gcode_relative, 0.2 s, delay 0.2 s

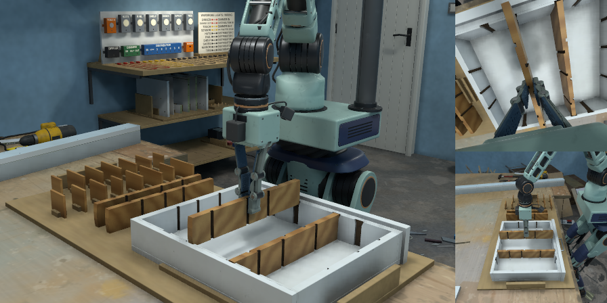R 459 208 897, 0 0 -100, 1 100 0, 13. Base. Camera 1201 867 1268, -69 -67 -26, -70 72 1

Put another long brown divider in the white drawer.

G91 G1 X-0.3 Y-0.3 Z-14.2 A0.0 B0.0 C0.0 S0.4
